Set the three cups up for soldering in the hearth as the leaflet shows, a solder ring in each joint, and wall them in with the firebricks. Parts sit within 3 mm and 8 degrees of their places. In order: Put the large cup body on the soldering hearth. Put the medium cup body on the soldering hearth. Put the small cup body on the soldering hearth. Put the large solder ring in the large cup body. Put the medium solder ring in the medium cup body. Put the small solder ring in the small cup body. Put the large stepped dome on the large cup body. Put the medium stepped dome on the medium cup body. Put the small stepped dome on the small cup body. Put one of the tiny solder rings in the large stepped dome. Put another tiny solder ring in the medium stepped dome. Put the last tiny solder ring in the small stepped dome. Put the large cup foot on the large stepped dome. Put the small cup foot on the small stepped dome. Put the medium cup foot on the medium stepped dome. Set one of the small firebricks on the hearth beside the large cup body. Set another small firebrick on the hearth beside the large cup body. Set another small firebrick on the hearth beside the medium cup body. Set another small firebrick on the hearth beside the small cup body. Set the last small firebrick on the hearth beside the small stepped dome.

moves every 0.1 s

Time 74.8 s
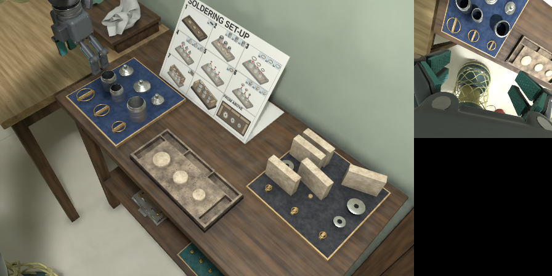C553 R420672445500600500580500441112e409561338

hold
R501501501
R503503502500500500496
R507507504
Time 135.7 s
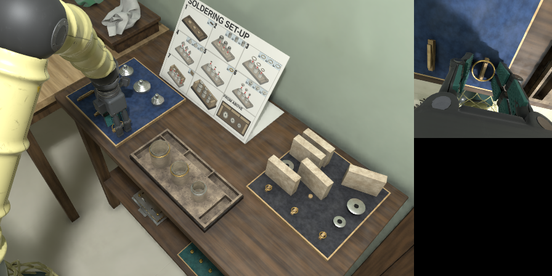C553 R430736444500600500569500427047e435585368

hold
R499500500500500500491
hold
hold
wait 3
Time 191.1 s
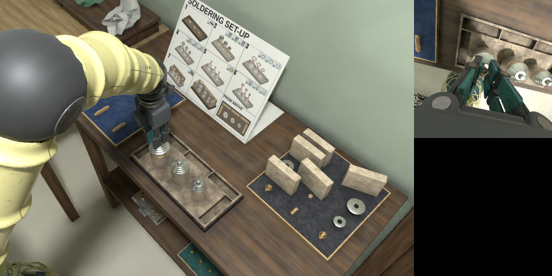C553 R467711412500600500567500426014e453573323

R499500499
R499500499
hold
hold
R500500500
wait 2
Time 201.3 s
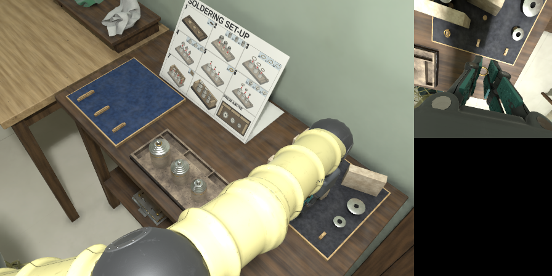C553 R556705363500600500567500426015e485597279

R458498517e487484504
R458499518
R460501518e489487507
R461501518
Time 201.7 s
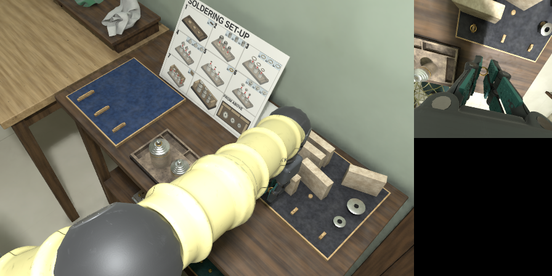C553 R540705369500600500567500426015e479589282

R461501517e489488509
R459500518
R459498520e488488512
R460497520
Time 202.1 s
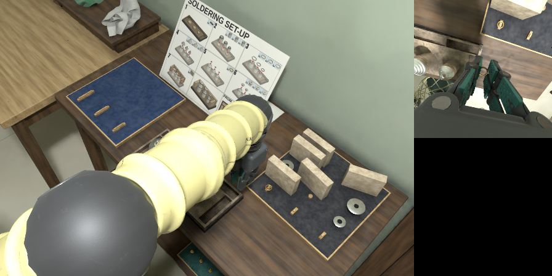C553 R520705378500600500567500426015e473583288

R461498520
R460498519e487489514
R459499519
R459500518e486490515
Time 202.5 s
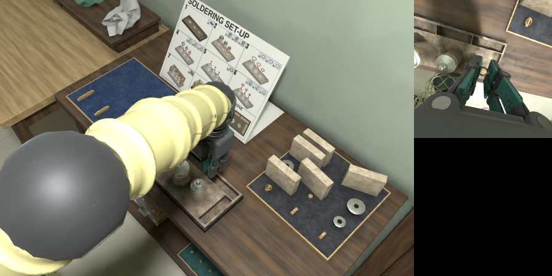C553 R502705387500600500567500426015e466578295

R459501517
R462502516
R468505514e491495516
R477510510
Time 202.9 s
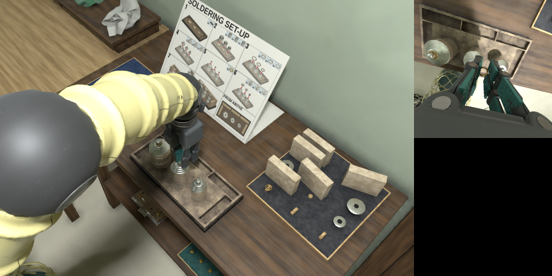C553 R485706394500600500567500426015e460574303

R486513506
R493512504
R498508502
R500505501
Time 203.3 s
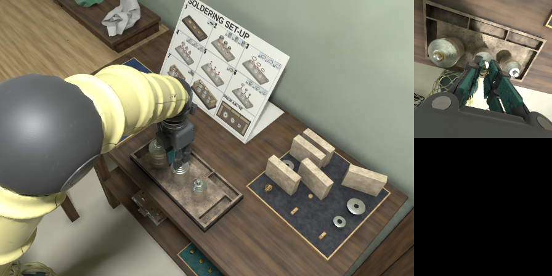C553 R481711396500600500567500426015e460574308

R500504501
R500503501
hold
R500501500
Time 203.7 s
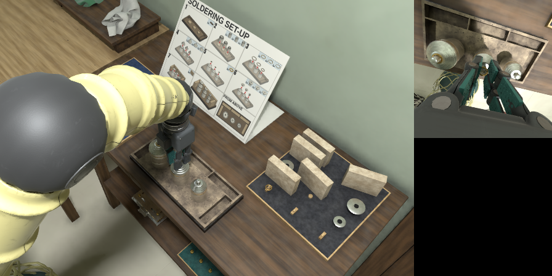C553 R481713396500600500567500426015e460575309

R500500500
hold
hold
R500500500
R500501501
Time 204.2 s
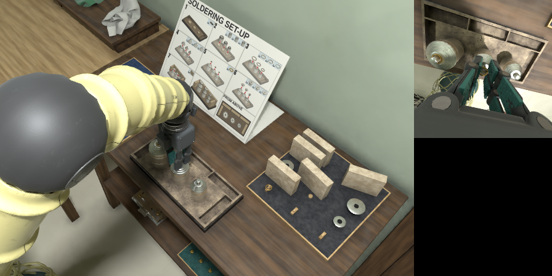C553 R482713396500600500567500426015e460575309

R500502501
R500502500
R500502500
R500503500
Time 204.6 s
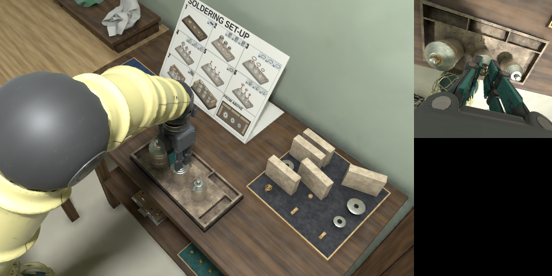C553 R482714396500600500567500426015e461575310

R500503500
hold
R499500500
hold
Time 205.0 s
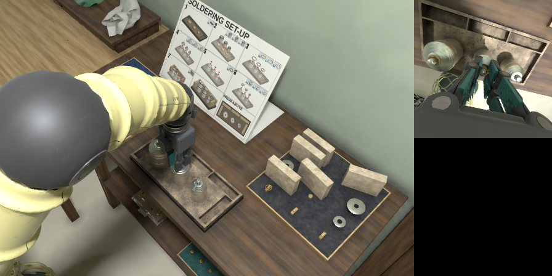C553 R482715396500600500567500426015e461575310

hold
hold
R500500500500500500515
hold
hold
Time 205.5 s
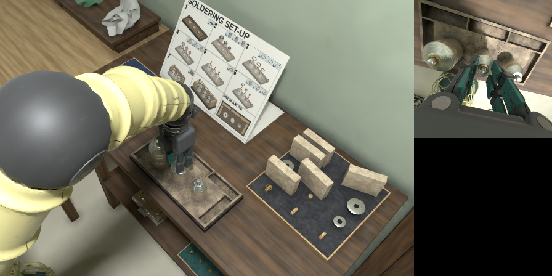C553 R482715396500600500567500426030e461575310

hold
hold
hold
R499496500e501500497
R500492501
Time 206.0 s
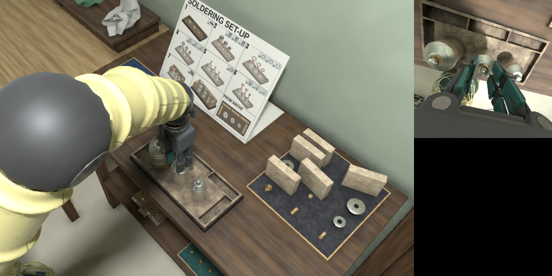C553 R482714396500600500567500426030e461575310

R501486500
R503482499
R515484498
R529489497e511507487
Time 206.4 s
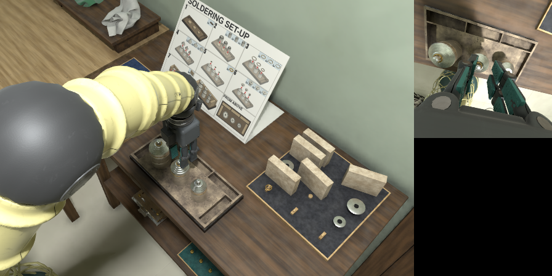C553 R487707396500600500567500426030e461574305

R539495495
R541500493
R541500492e518513492
R542500492
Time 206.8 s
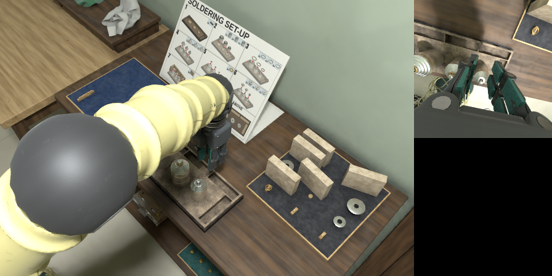C553 R503706393499600500567501426030e468580300

R542501492
R541500493e516514494
R541500494
R541501495
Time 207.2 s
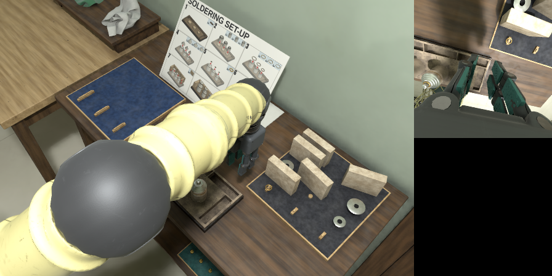C553 R522706390499600500567501426030e476586298

R542505495e517516500
R541511495
R533522496
R523532498
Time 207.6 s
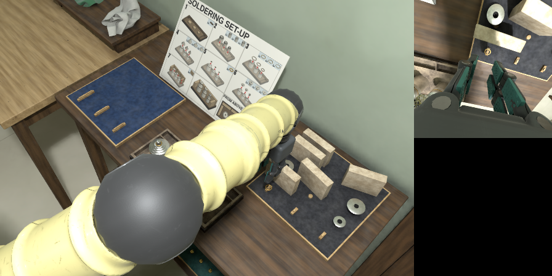C553 R540714388499600500567501426030e484594299

R511535499e514517509
R502534499
R500528501
R501522503
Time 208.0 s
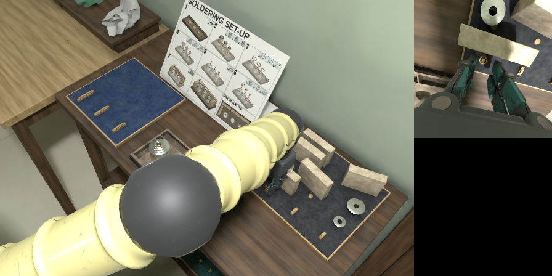C553 R542727387499600500567501426030e489601304

R502514504
R502508503
R501505502
R501504502e503504501
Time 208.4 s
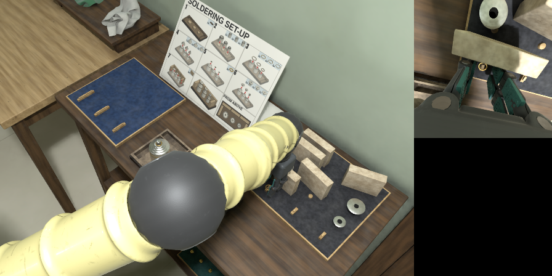C553 R543732389499600500567500426030e491603307

R501502501
hold
hold
hold
R499501501
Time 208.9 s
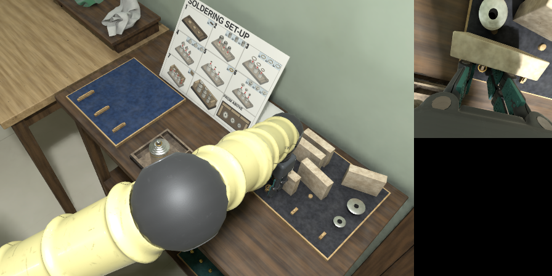C553 R544732389500600500567500426030e492604306

R499504501
R499505502
R499504501
R499503501
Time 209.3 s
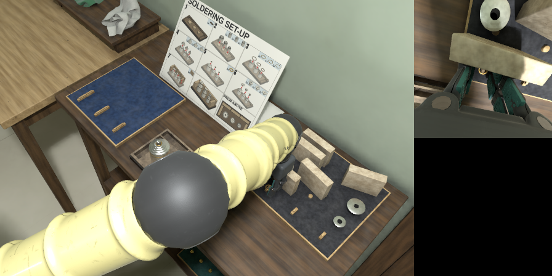C553 R544734390500600500567500426030e492605308

R499503500
R499503501
R499502501
hold
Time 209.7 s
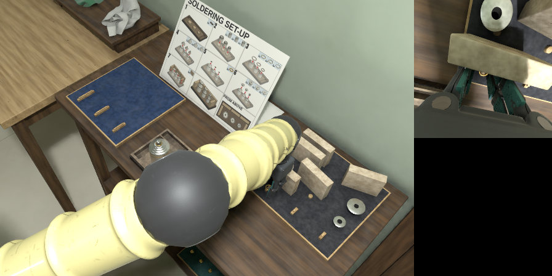C553 R544736390500600500567500426030e492606308

R499500500
hold
hold
R500500500500500500493
R501500499500500500483
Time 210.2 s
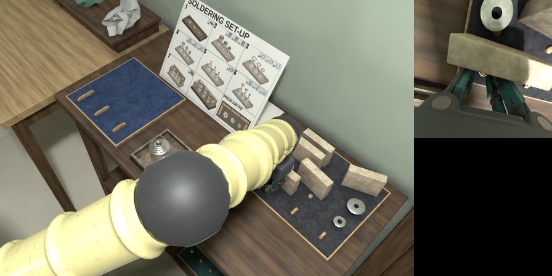C553 R544736390500600500567500426017e492606308

hold
hold
hold
R499497501
R499495500
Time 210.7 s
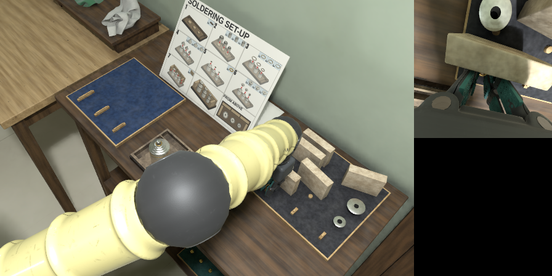C553 R544736390500600500567500426015e492606308

R499492500
R499488499
R498482499e495493492
R496476499
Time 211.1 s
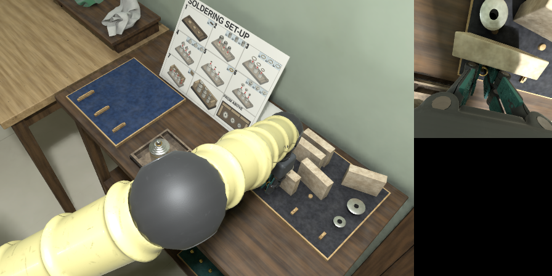C553 R543730389500600500567500426015e491603306

R496468498
R497462497e489485486
R493460496
R487462495
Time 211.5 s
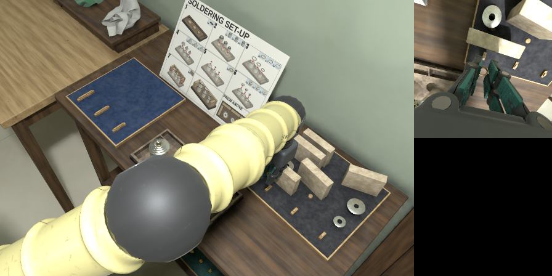C553 R541715388500600501567501426015e486596300

R475471495e483480486
R464481495
R459490495
R456496496e482483492
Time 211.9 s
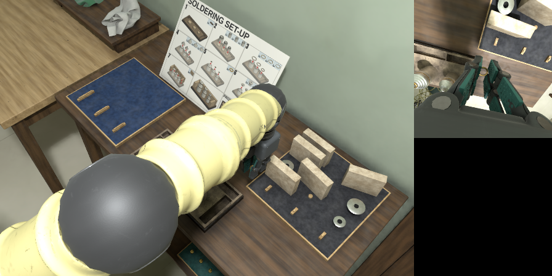C553 R527706385500600500567500426015e477587294

R456499498
R456500498e484485496
R456500497
R457500496
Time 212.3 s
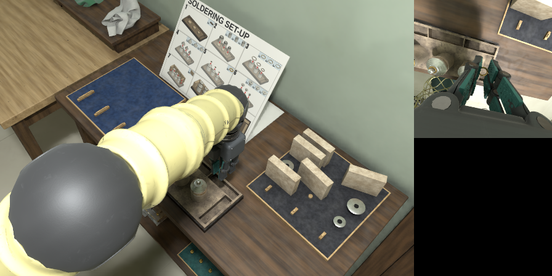C553 R508705384500600500567500426015e469580292

R462504497e487490499
R470510498
R484515499
R495516500
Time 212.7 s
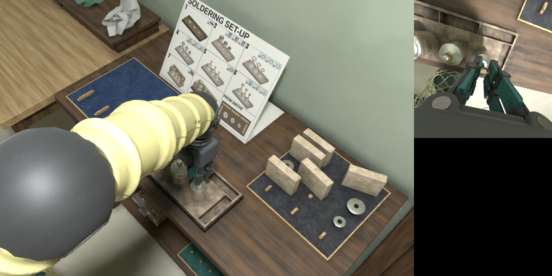C553 R495709383500600500567500426015e465576294

R499512500
R499508500500500500500
R499504500
R499503500e503503500
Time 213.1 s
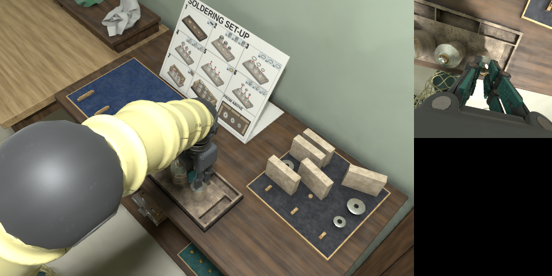C553 R495714383500600500567500426015e466577296

R499503500
R500503500
hold
hold
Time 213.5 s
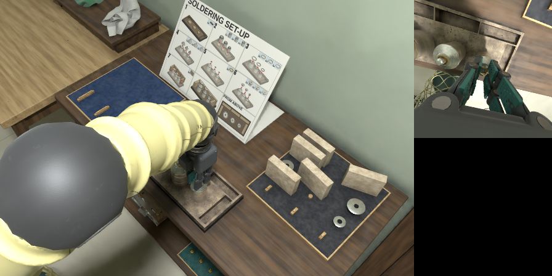C553 R495715383500600500567500426015e467578296

hold
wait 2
R499500500
R499501499
R499502499
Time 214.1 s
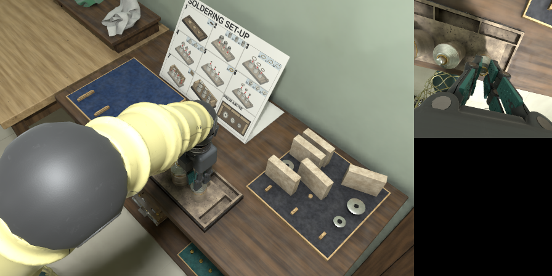C553 R495715383500600500567500426015e467578296

R499503500
R499503501
R499503501
R500502500
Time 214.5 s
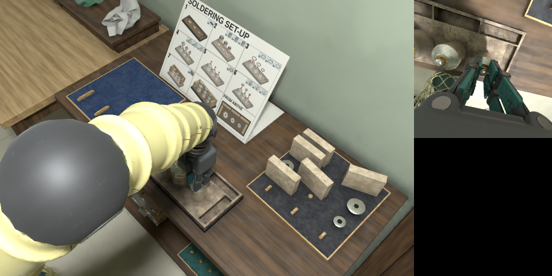C553 R494717383500600500567500426015e467578298

R500502500
hold
hold
R500499500500500500515
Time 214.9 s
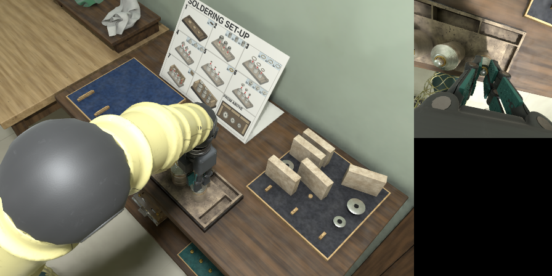C553 R495717383500600500567500426015e467578298

hold
R499500500
hold
hold
hold
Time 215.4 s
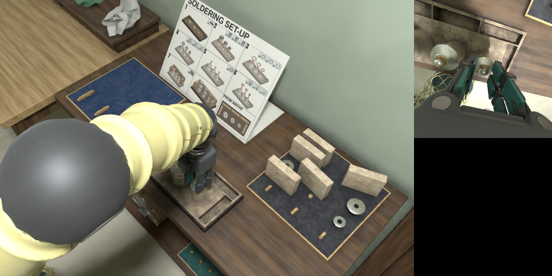C553 R494717383500600500567500426030e467578298

R500496500
R499491500
R499484499
R501478499
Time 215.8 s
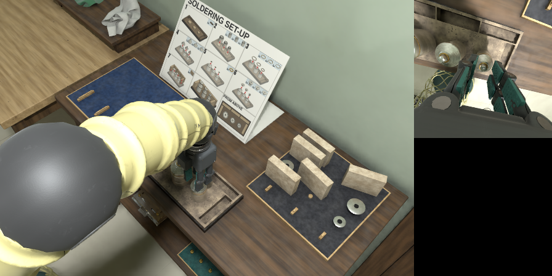C553 R494713382500600500567500426030e465577296

R507473500e496497483
R515473500
R528483499
R539494499500500500506
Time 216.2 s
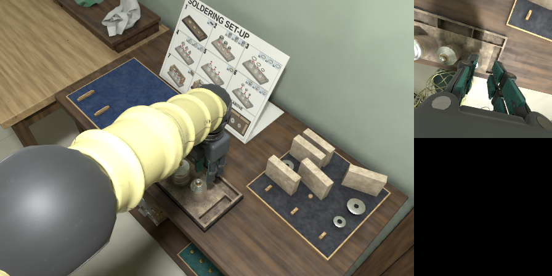C553 R501703382500600500567500426030e465577289

R543501498e519515498
R544502497
R544501496
R544499497500500499506e518516500
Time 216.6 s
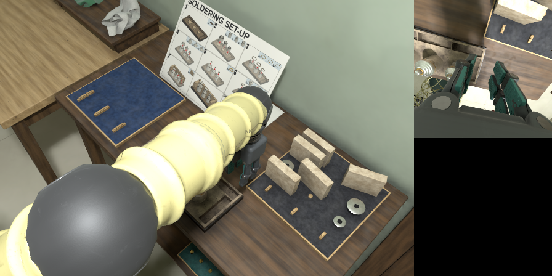C553 R524703381499600500567501426039e474584289

R545498497
R546498495
R545499495
R543500495500500499505e517518504
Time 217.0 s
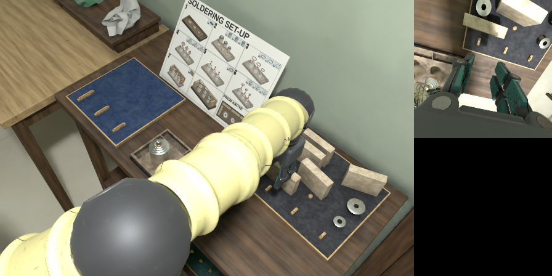C553 R544702379500600500567501426045e481591289

R542500495
R542500496
R542501497
R542501497500500499506e517520509
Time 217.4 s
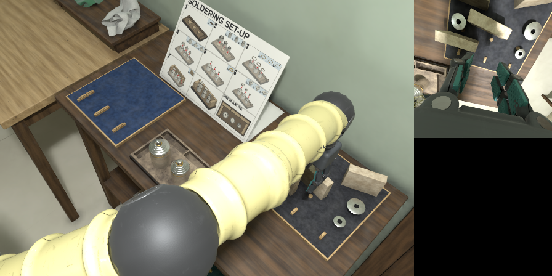C553 R563703377499600500567501426050e488599292

R544499496
R546498496
R545498497
R544499498500500499507
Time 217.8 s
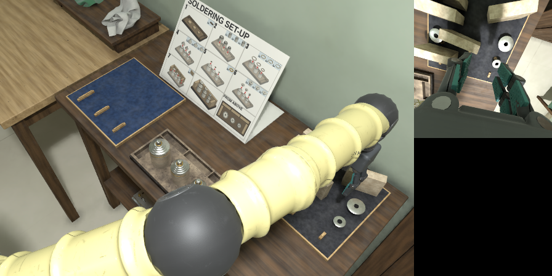C553 R584702375499600500567501426056e496609298

R543503497
R540508497e516531519
R529521499
R517534500
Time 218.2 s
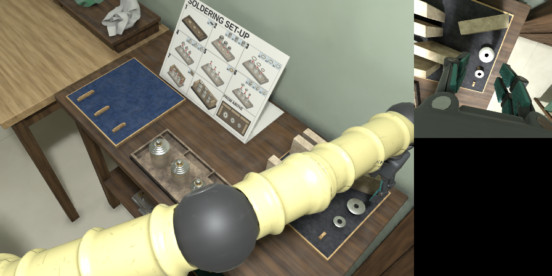C553 R599709374499600500567501426060e502622306

R508539501
R501538501
R498532501
R498525500
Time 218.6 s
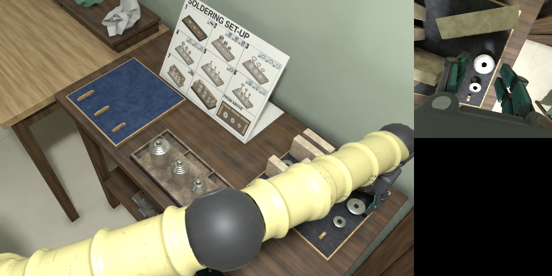C553 R600725374500600500568500426060e505630309

R499516499500500500500
R500509498e504506497
R500506498
R500505499
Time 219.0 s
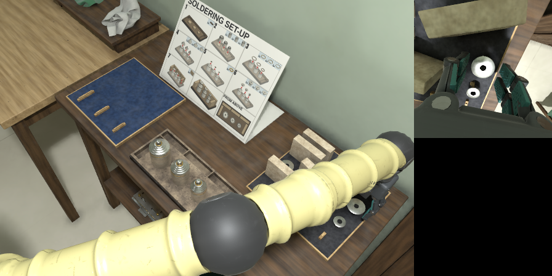C553 R601729373500600500567500426060e507632309

R499502500
hold
hold
hold
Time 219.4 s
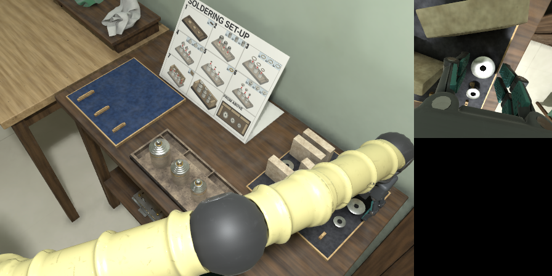C553 R601730373500600500567500426060e507633309

R500502500
R500504500
R500505500
R499505501
